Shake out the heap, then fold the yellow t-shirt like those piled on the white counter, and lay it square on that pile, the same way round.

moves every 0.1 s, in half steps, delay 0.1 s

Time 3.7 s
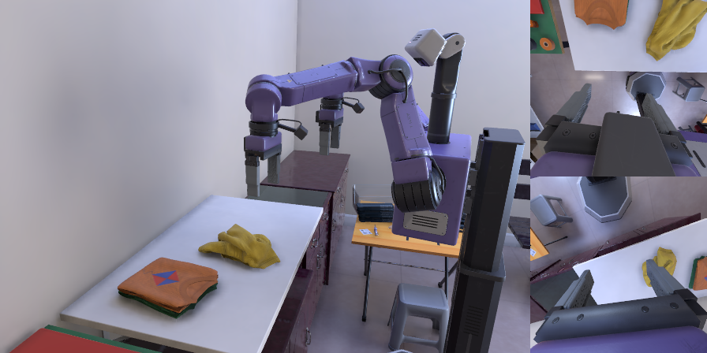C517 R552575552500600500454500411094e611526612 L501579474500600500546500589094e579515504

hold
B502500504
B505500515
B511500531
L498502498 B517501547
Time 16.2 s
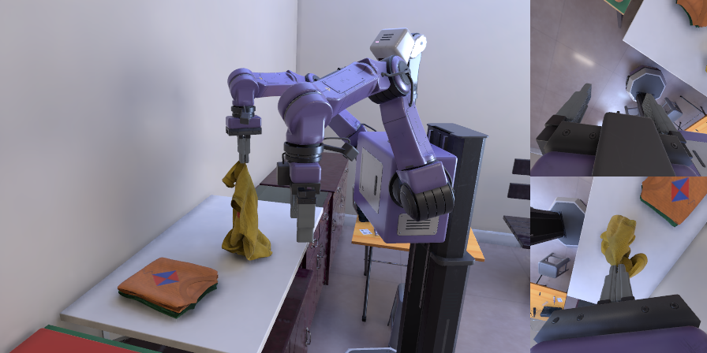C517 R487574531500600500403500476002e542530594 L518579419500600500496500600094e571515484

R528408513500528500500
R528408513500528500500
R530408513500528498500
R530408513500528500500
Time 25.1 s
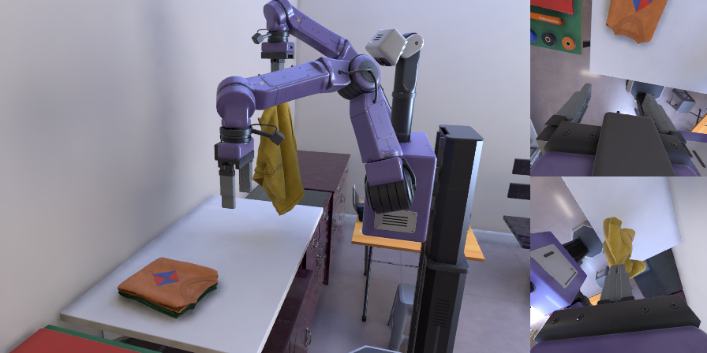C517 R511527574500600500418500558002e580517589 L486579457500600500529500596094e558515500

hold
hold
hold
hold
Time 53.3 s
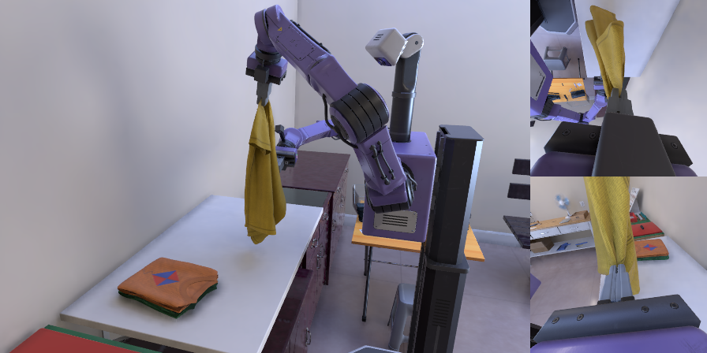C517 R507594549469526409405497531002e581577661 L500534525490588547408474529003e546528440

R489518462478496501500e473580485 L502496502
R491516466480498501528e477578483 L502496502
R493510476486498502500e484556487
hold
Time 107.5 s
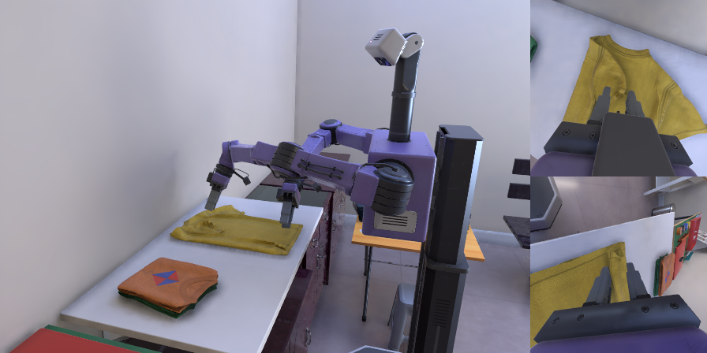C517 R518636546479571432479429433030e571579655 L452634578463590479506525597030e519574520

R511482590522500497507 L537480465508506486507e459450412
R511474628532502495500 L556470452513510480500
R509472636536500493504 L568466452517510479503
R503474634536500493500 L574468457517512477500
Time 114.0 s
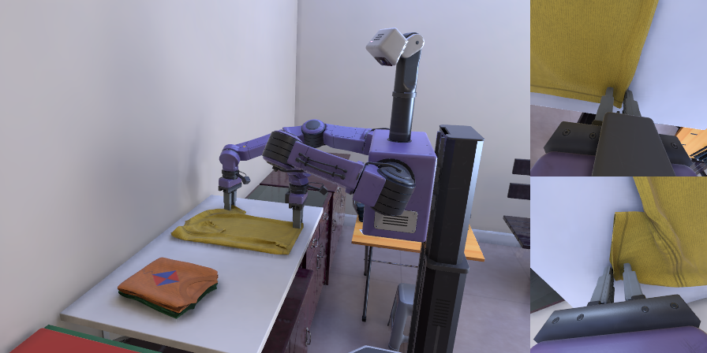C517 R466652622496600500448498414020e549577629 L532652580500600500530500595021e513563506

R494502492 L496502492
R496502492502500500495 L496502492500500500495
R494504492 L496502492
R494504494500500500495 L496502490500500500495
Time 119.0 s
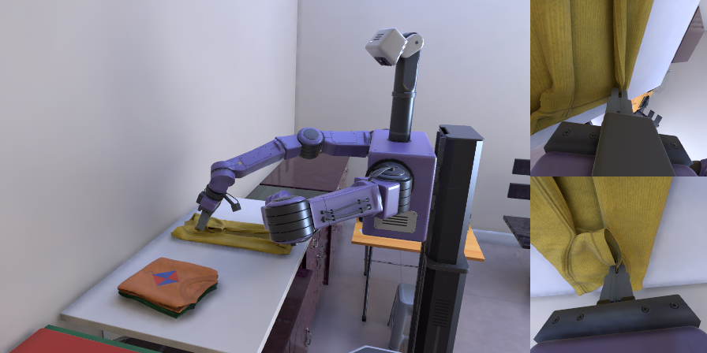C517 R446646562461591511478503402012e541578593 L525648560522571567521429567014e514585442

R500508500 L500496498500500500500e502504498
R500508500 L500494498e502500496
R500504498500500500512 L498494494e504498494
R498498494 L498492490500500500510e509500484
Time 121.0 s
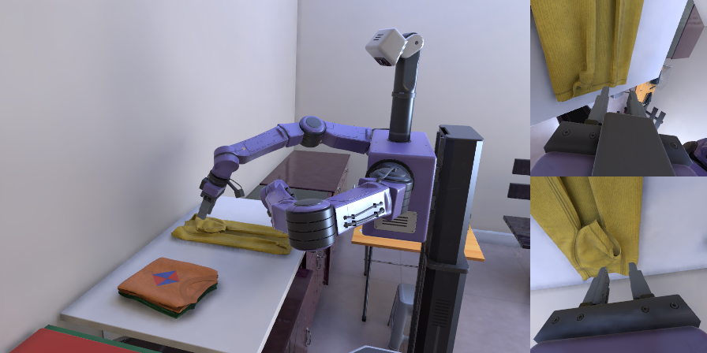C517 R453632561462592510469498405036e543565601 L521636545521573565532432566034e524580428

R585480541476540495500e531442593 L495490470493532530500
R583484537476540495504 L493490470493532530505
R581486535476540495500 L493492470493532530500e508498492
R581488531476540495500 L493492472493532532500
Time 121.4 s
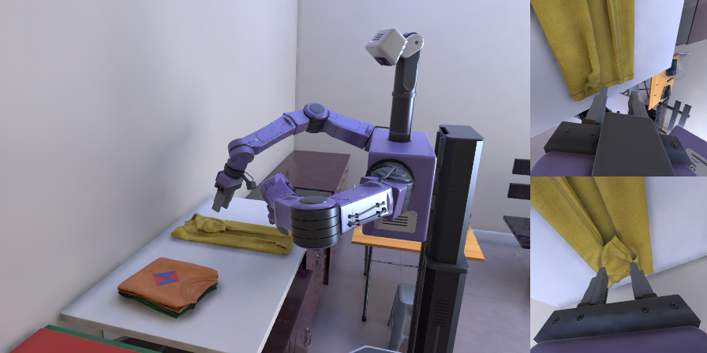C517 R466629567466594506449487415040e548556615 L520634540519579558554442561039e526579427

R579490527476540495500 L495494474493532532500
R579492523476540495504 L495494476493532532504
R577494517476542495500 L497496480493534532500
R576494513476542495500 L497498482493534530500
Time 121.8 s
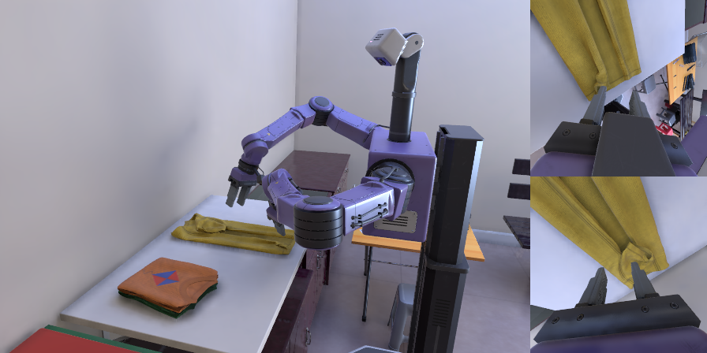C517 R478627571468595501431477431044e554553627 L519633536514584552573455552043e527579425

R572496507476542495500 L497498484493532530500
R570498502476540495500 L497498486491532530500
R568500498478540495500 L498500488491532528500
R568502496480538493500 L500502490489534526503
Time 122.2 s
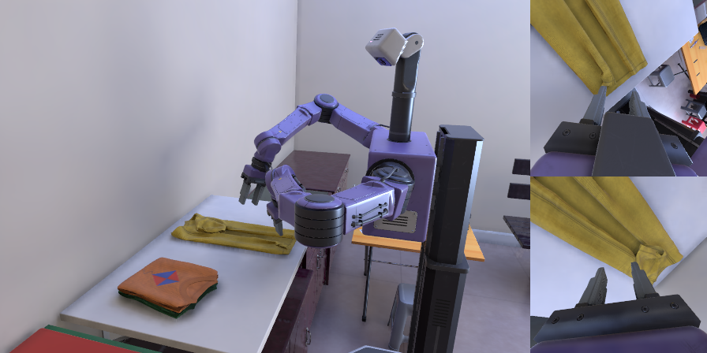C517 R490627572470595495417471451044e560552635 L519633534509588547588471538043e527577426

R568504494484538491500 L500502490487536524500
R568506490484538489500 L500502490485538521500
R568508488484538489500 L500502490485538521500
R569510486484538489500 L500504492485536521500e483498517
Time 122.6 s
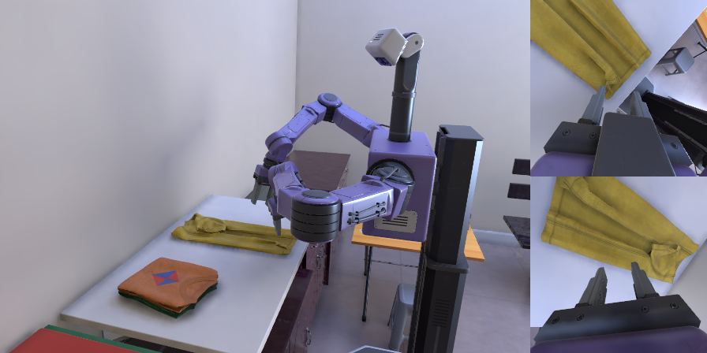C517 R500627570473596493408472473044e564552639 L519633532506592539596484521046e525576428

R571514486484538489500 L500504492487536522500
R571516485484538487500 L500504494487536522500
R571518483484538487500 L500504492487536522500
R569520480484538487500 L498506494485536521500
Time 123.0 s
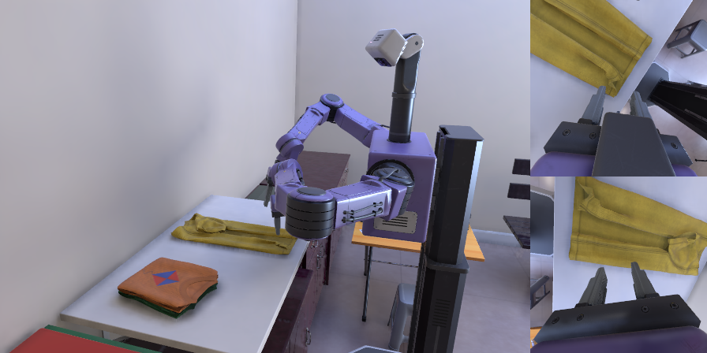C517 R512630568476597490403476495044e566553643 L519634531502595531600497502046e523575430

R569522478484538489500 L498506494485536521500
R569524476484538489500 L498508494485536521500
R569526472484538489500 L498508494485536521500
R565526470486536490500 L500508496487536520500
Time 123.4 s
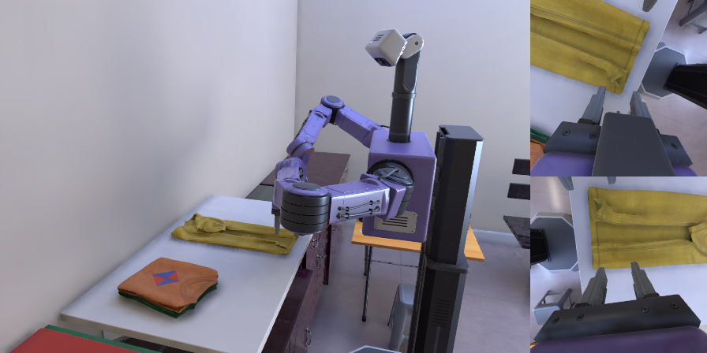C517 R522633564479597486403482518044e567555645 L519635530496597524598508482046e520574434

R547520478490526494500 L500506496492526514500
R526510487
R510504496498506498500 L498502498498504504500
L498500500
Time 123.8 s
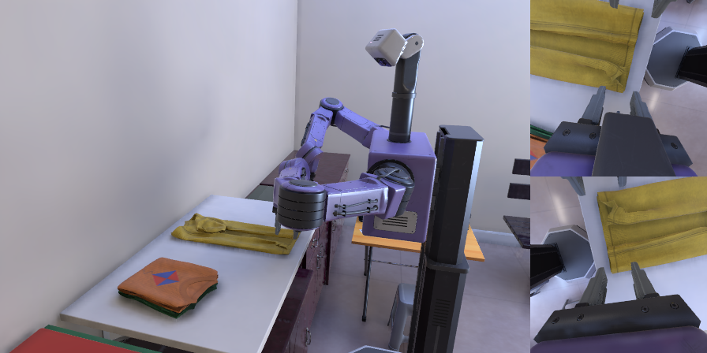C517 R528636561480597484405485529044e567556645 L519636530493598521595513470046e519573435

hold
L500500502500500500500
R502508500 L502508502
R502524502500500498500 L504524502496500498500e490514512
R504540502500500496500 L506538502494500496500
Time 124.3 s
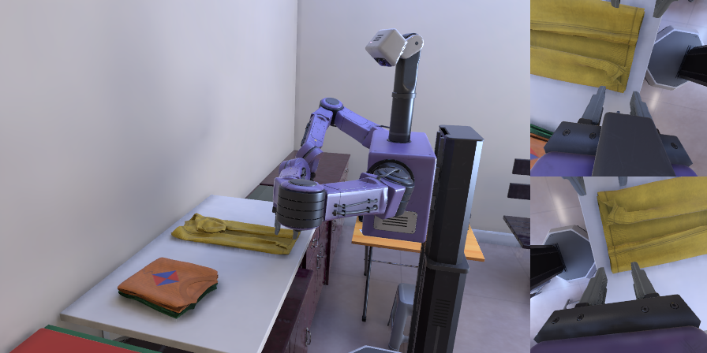C517 R529636562481597484406486530044e566557645 L519636530492598520595514470046e519574436

R504546504500500494500 L506546502492500496500
R504546504500500494500 L506546502492500496500
R504542504500500494500 L504542500492500496500
R504536502500500494500 L504538500
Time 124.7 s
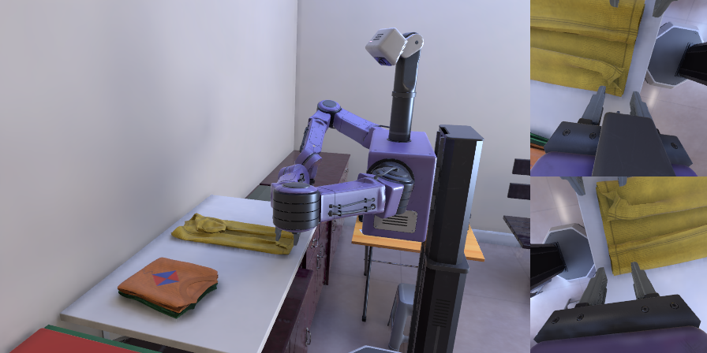C517 R529643562484597485405489530044e564560644 L519643530494599516595510470046e516576439

R504532500 L502532500496498498500
R502528500 L502528500
R500524500 L502526500
R500522500 L500522500
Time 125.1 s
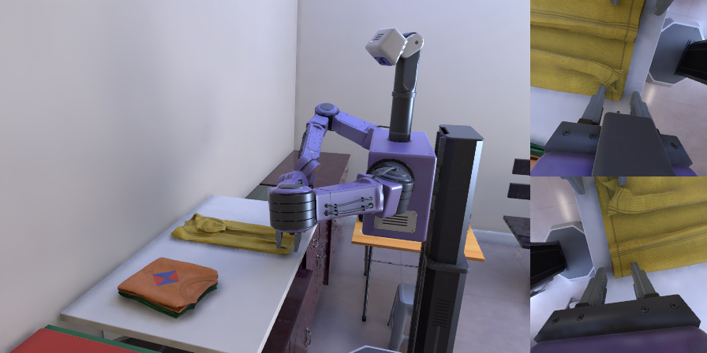C517 R529649562486598485405491530044e562562644 L520649530496599514595508471046e515578441

R500518500 L500520502
R500514500 L500514502
hold
hold
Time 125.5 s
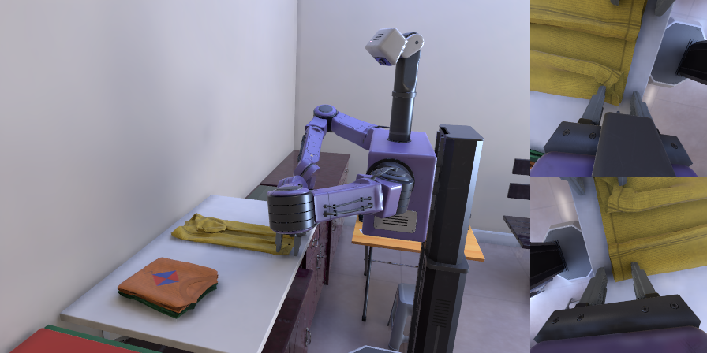C517 R529652562486598485405491530044e562564643 L520652531496599514595508471046e515579441

R500502500500500500503
R500502500500500500503
hold
hold
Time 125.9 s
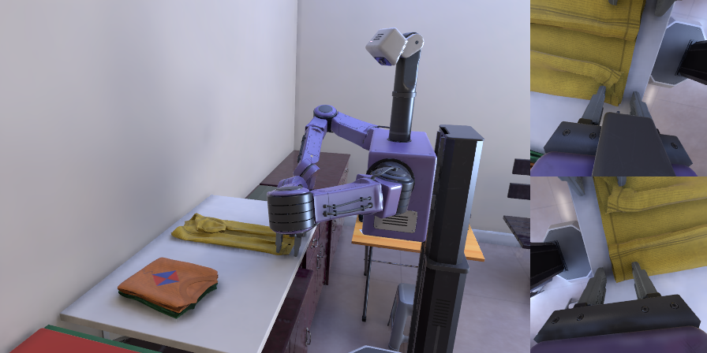C517 R529652562486598485405491530047e562564643 L520652531496599514595508471046e515579441

hold
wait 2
R500502500500500500493 L500502500500502500493
R498502500500500500487 L498502500500502500487
R496502502 L496502500
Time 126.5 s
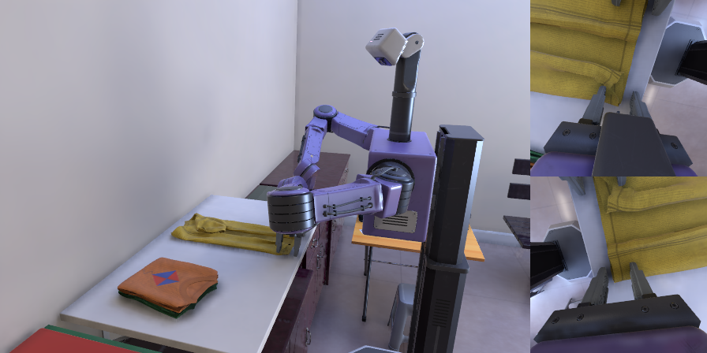C517 R529652562486598485405491530034e562564643 L520652531496599514595509470033e515579441

R494500502500500500492 L494502502500500500492
R494500502 L494502502
R494500502500500500493 L494502502500498500493
R494502502 L494502502
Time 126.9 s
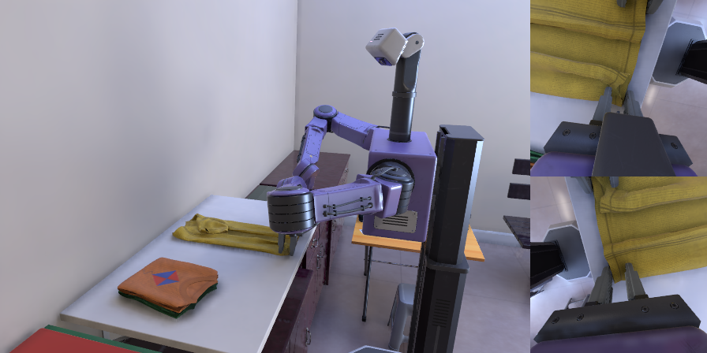C517 R529652563486598485405491530019e562564643 L519652531495599514595509470019e515579441

R494502502500500500494 L494502502500500500493
R494502502
R494502502500500500495 L494502502500500500495
R494502502
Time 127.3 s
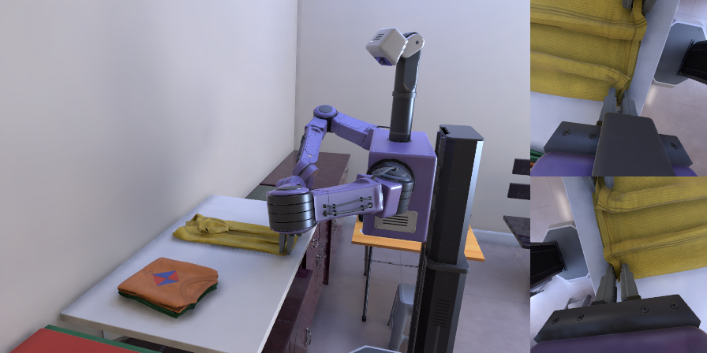C517 R528652563486598485405491530007e562564643 L518651531495599514595509470008e515579442

R494502502500500500495 L494504502
R494502502 L494504502
R494502502 L494504502
hold
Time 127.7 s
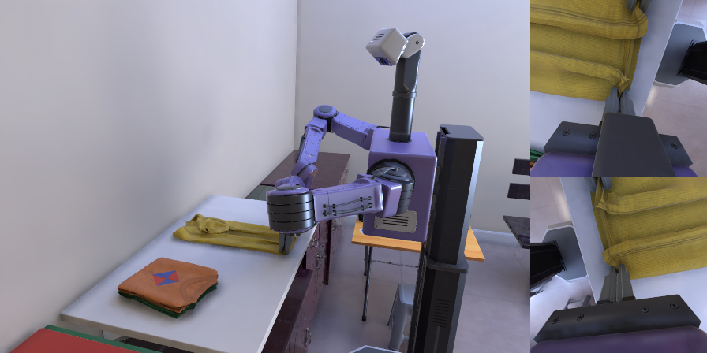C517 R527652563486598485405491530004e562564643 L517651531495599514595509470008e514579442

L496504500
Le500506502
hold
hold
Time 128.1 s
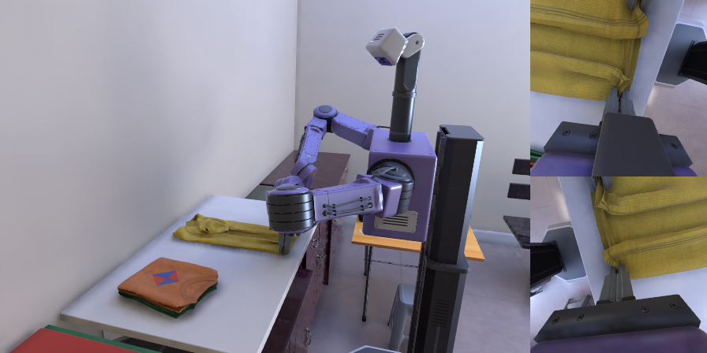C517 R527652563486598485405491530004e562564643 L517651531495599514595509470008e514579442

hold
R506490498498500498500 L506492498498500498500
R514478497498500496500 L512480496498500496500
R520468495498500494500 L518468495498500494500
R524464493498500494500 L522464493498500494500
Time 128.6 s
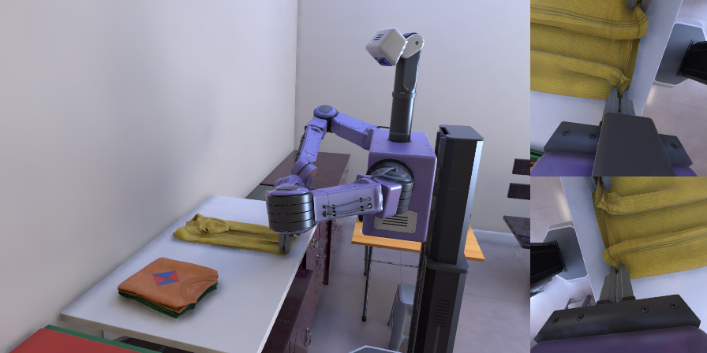C517 R528650563487598484405492530003e563563644 L518650531496599514595508470007e515578441

R526464491498500492500 L524462493498500492495
R528464491496500492500 L526462491496500492500e504486496
R528464491496500490500 L528462491496500490500
R528464491496500490500 L530464491496500490500
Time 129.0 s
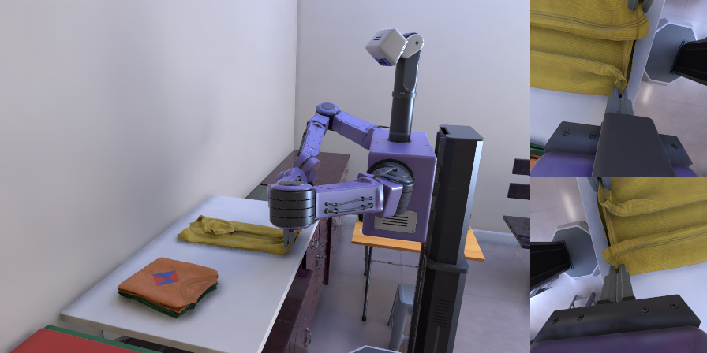C517 R532644562491598483405496530003e564561645 L522644530500599513595503470004e515575440

R530464491498500490500 L530466491496500490500
R530468491498500490500 L530468491496502490500
R522476493498500492500 L522476493
hold
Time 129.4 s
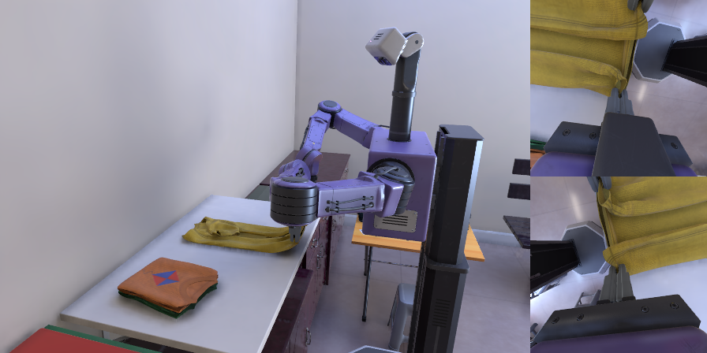C517 R537638560496598482405501530003e566559646 L527639528506599511595498470004e516572440

L504494498500500498500
hold
L500500500
hold
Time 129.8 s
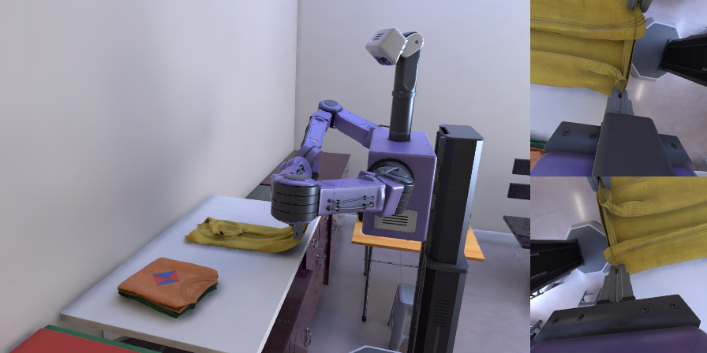C517 R537637560497598481405503530003e566559646 L528637528507599510595497470004e517572439

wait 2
R510486498500500498500 L510486498498500498500
R520472495498500496500 L520472495498500496500
R526458493498500494500 L526458493498500494500
R528456491498500494500 L528454491498500494500
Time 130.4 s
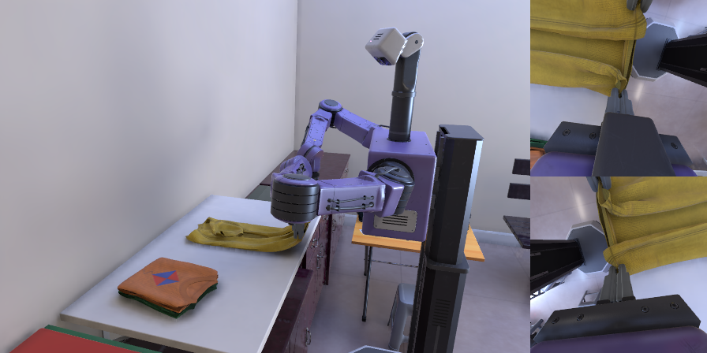C517 R539635559498598481405504530003e567558646 L529635528508599510595495470004e517570439

R526454491498500494500 L524454493498500494500
R522456493498500494500 L522456493498500494500e508484494
R518456495498500494500 L518456495498500494500
R516456497 L516456495
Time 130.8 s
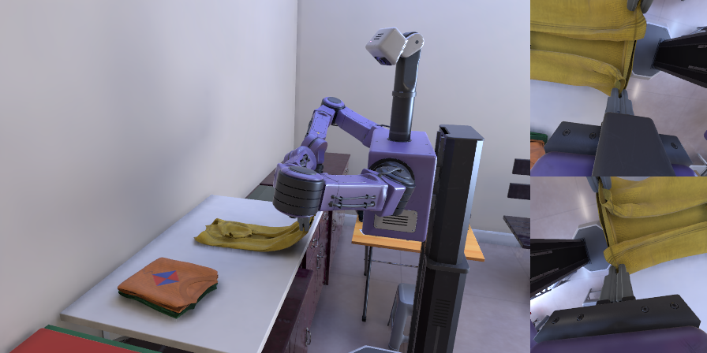C517 R543628558501598480405507530003e569555647 L533628526511599509595492470004e518567438

R514456497 L514456497
R512456496 L512456496
R510458496500500498500 L510458496
R510458496 L508458496498500498500
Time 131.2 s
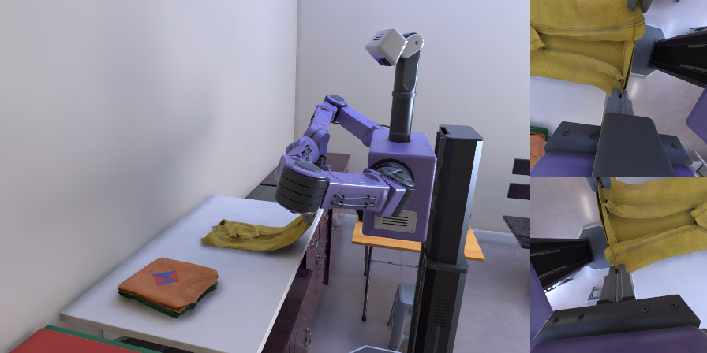C517 R545621558503598479405509530003e571553647 L535621526512599509595491470004e520563437

R506458498498500498500 L508458498
R506460498 L506460500
R502470500 L504470500500500498500
R502482500500500498500
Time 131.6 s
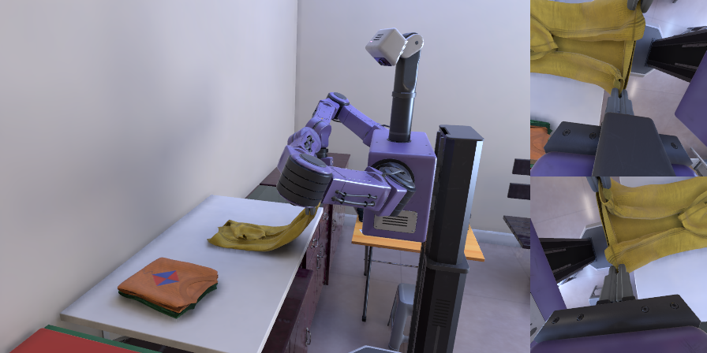C517 R546614557503598479405510530003e573551647 L536614525513599508595490470004e521560437

hold
hold
hold
hold
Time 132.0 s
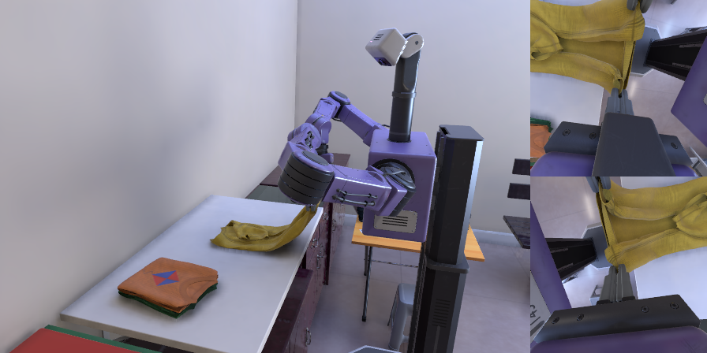C517 R546613557504598479405510530003e573551647 L537613525514599508595489470004e521560437

hold
R484496503 L482494503e496506504
R466490509 L464488509
R447486514 L448484512
R439486516 L439486516
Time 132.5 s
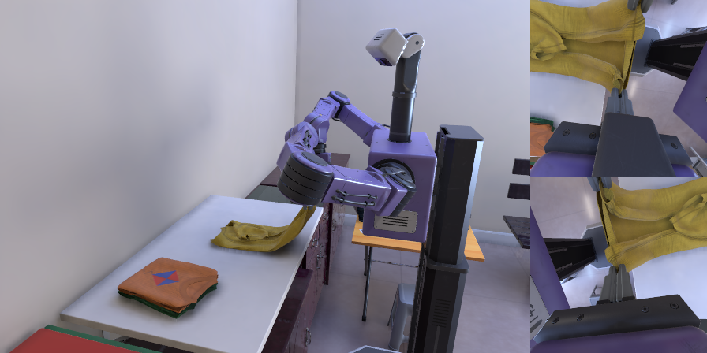C517 R542612558504598479405510530003e572551647 L532611526514599508595489470004e521560438

R435488516 L435490516
R433492518 L433492518
R429494517500500500500 L429496517500500500500e483508521
R425498519500500498500 L427498519498500498500
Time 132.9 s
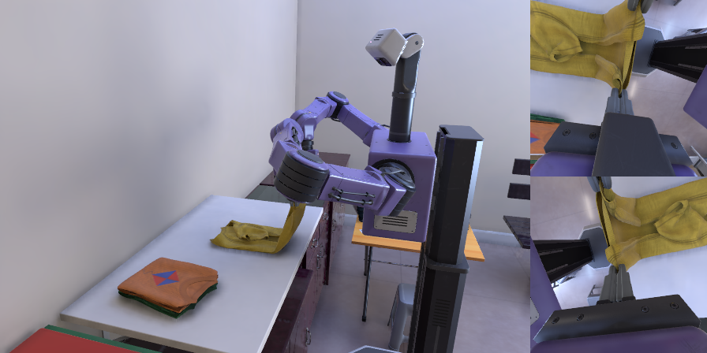C517 R532610561504598479405511530003e571551646 L522610529514599508595489470004e519560441

R423500521 L423500521
R419502521498500496500 L419502521498500496500
R417502523 L417502521
R417504523498500496500 L417504521500500496500
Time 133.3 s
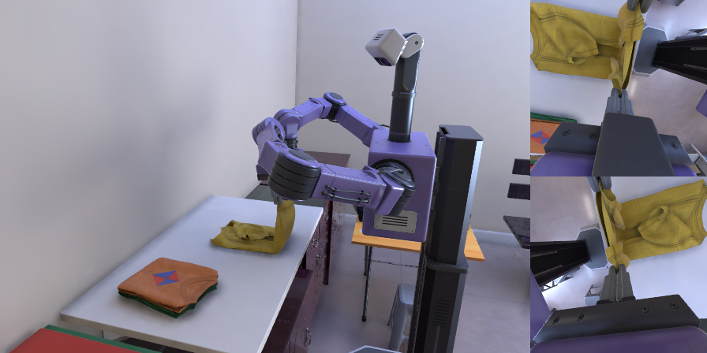C517 R519610564506597478405513530003e567552643 L509610533516598507595487470004e515561446

R417506523 L417506521500500496500e479512539
R417510521498500496500 L417512521498500496500e476514543
R417516521498500496500 L417518521498500496500e476518545
R417524523498500494500 L417524521498500496500e476518549
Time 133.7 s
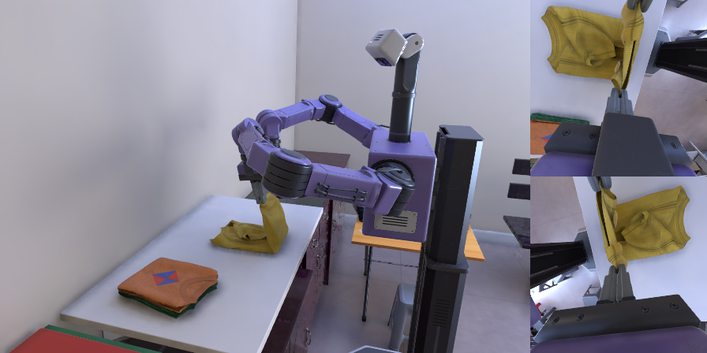C517 R506611568509597477406516529003e562554638 L496611536519598506594484470004e512562453

R419530523498500494500 L419530521498500494500
R421534521 L421532521
R425538519498500496500 L425538519498500496500
R427544519 L429542519500500496500
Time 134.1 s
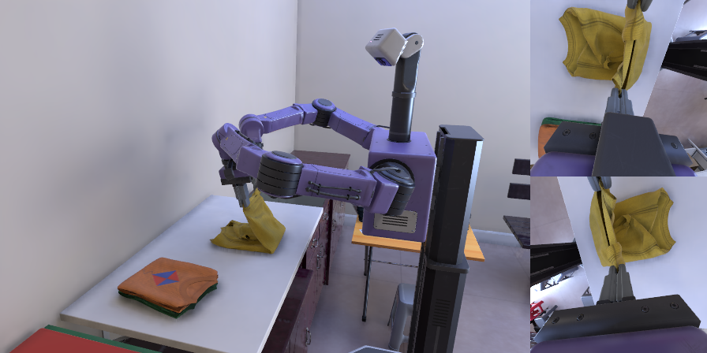C517 R493617571512596476406519529003e555557632 L483616539522597505594481470004e509565461

R431550520500500496500 L431550520
R433556518500500496500 L433556518500500496500e484538553
R439558516 L439560516e486540552
R447558514498502498500 L447560514498500498500e488540552
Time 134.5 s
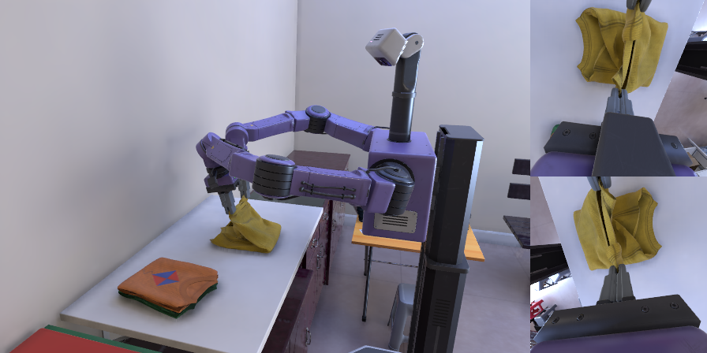C517 R483625574515596476407522529003e549564625 L473625542525597505593478470004e506571470

R458556512 L458556512498498498500e492536544
R466552511498502498500 L466552511
R472550509500500498500 L472548509
R474548507 L476548507500500500500
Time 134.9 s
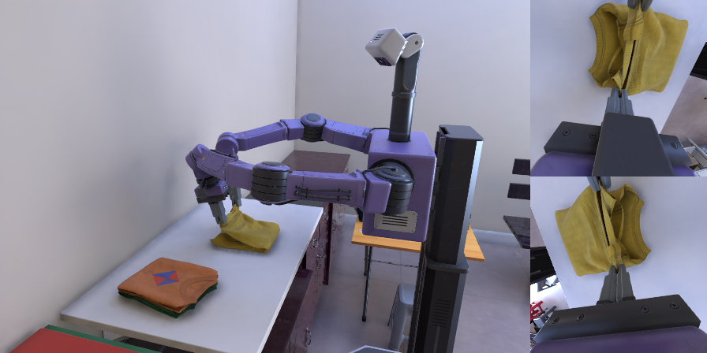C517 R476633576516595475407523529003e546570619 L466633544526597504593477471004e505576476

R478546507 L478546505
R480544505 L480544505500500498500
R486544505 L486544505
R490540504500500498500 L490540504
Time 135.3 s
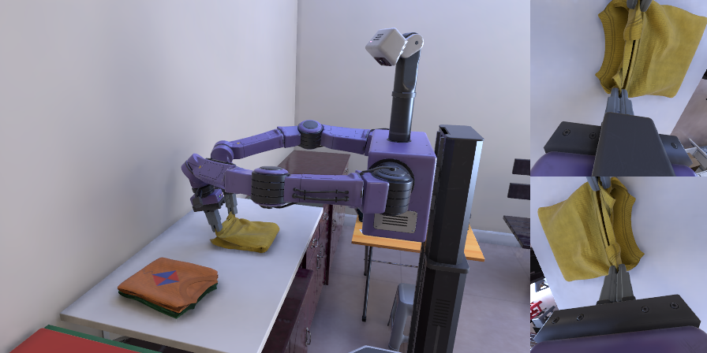C517 R473641577516596475407523529003e543575614 L463641545527596504593476471004e505580481

R496530502 L494530502
hold
R500504500500500500500
hold
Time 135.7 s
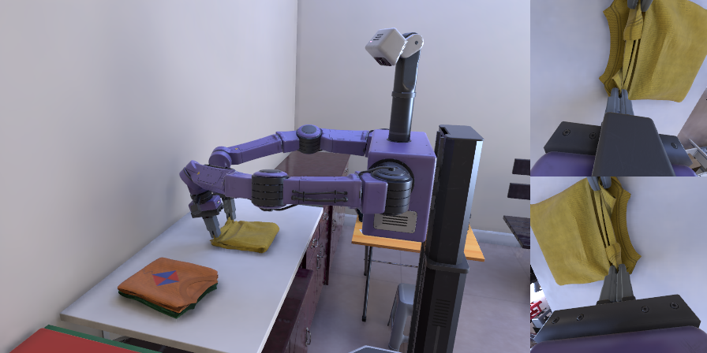C517 R472645577517595475407524529003e543578612 L462644545526596505593476471004e505582482

hold
hold
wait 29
R504506498 L506506498
R508512496500500500510 L508512496500500500510
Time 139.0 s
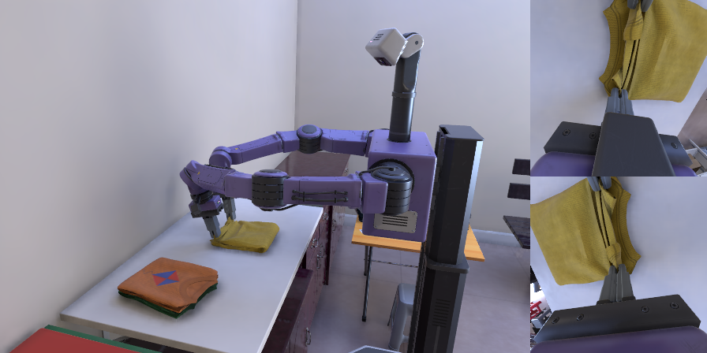C517 R472644577517595475407524529003e543578613 L462644546526596505593476471004e505582482

R506512496500500500506 L506512496500500500506
R500508498500500500504 L500508498500500500506
R494502502 L494502502
R490500504500500500507 L490500504500500500507
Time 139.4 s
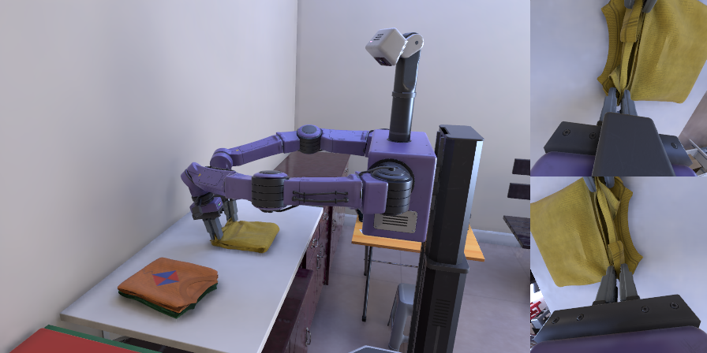C517 R473646577517595475407524529018e543579613 L463646545526596505593476471018e505582481

R486498505 L486498503
R482496505500500500507 L482496505500502500507
R480494507 L480494505
R480494505500500500508 L482492507500500500508
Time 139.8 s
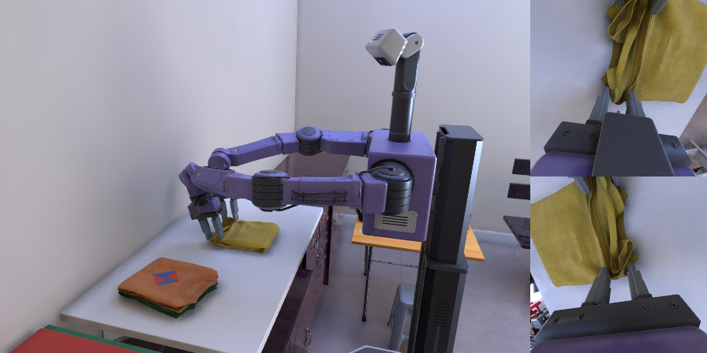C517 R470646578517595475407524529032e542580608 L460646546526596505593476471032e505582485

R484490505 L484488505
R488484504500500500508 L488484504500500500508
R490478502 L490478504
R492474502500500500508 L492474502500500500508
